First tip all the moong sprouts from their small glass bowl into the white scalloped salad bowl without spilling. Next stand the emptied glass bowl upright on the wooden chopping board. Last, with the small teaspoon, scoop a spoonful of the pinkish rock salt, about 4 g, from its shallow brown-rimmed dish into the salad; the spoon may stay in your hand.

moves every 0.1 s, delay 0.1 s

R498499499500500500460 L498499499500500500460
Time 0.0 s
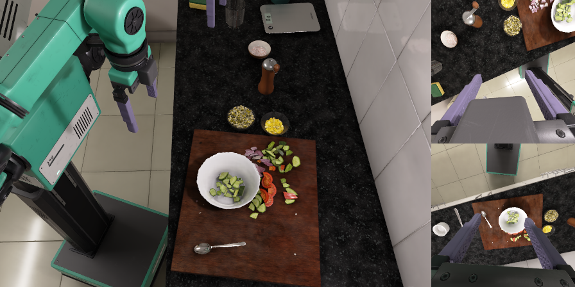C558 R464650360500600500533500594080e412613312 L501662448500600500467500406080e430620462

R500504497500499500460 L498503499499498500460
R504513494500498500460 L499509498498495500460e503509509
R510524489500496500466 L500517496496491501460e504513513
R517534484500495500500 L500525494495487501473
R520542481500493501500 L500531493494484502500
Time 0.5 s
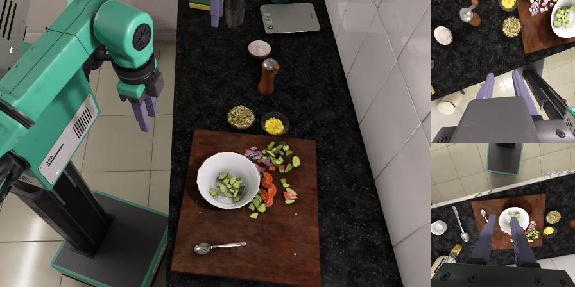C558 R467657357500600500529500596026e414614309 L501667447499600495477495403019e430623465

R521546479501493501500 L500533492493482502500
R521547479501493500500e513517487 L500534492492482501500
R521546479500493500500e512516490 L500534492492482501500
R520546479500492500500e514518491 L500533493492482502500
R521546479500492500500 L500533494493482502500
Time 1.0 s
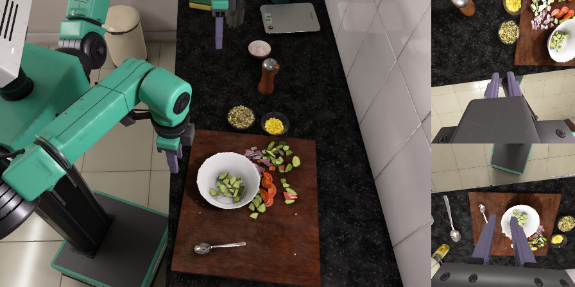C558 R478680348498600500518500598026e421623302 L502684443499599483506483402015e429629470

R522547479500493500500 L501534493493482501500e499503503
R522547479500493500500 L501533492493482501500e499502502
R522547479500492500500 L501533493493482502500e501503502
R522546479500492500500 L501533493493482502500e502504502
R522546479500493499500 L501533494492482501500e503504502
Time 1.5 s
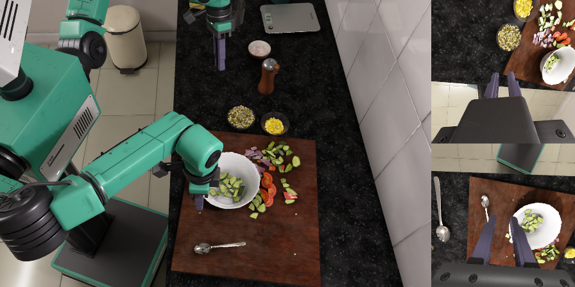C558 R492708336495600500502500600026e430635298 L503704440504595469542470414015e429631471

R522546479500493499500 L501533494492482501500
R521545479500493500500 L501533493493482501500
R521543480499493500500 L501533493493482502500
R518536483499494499500 L503535493493483501500
R513526488500496499500e508519509 L506539492494485501500
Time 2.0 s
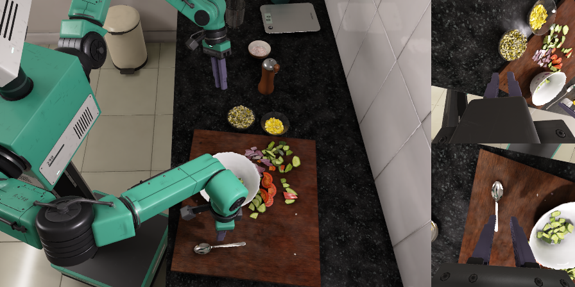C558 R503732325494600499489500599026e438651300 L505723436513590459568462437015e431634473

R507514493500498499500e505510507 L507535493496490501500
R502505497 L506527494498495500500
R499500499 L504516496
hold
hold
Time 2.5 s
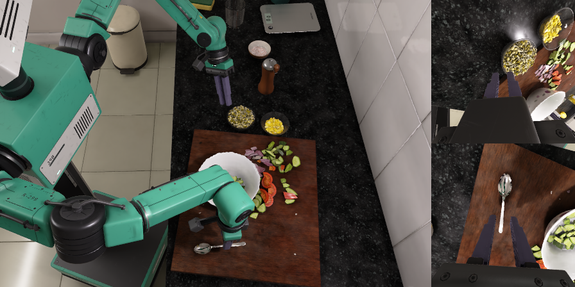C558 R506738323495600499486500599026e440656302 L508738434517588456576460449015e438641474

hold
hold
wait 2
R498498499 L498498499
hold
hold
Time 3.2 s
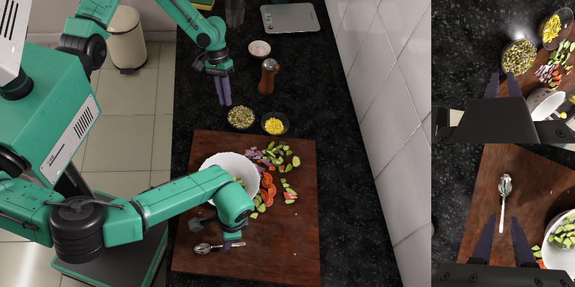C558 R506737323495600499486500599026e440656302 L508737433518588456576459449015e438641474

hold
R498501500500500500492 L499500499
R499509500 L501506498
R499517499 L504513497
R500522499 L505515497
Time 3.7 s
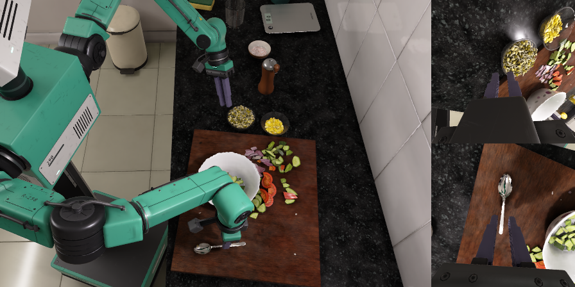C558 R506740323495600499486500599018e441657302 L509739433518588456576460449015e439642474

R500523499 L504514498
R499519499 L502511497
R498513500500500499492 L501509498e507507499
R498507500 L501507498e506506499
R498502499500500500497 L501507498e504508500
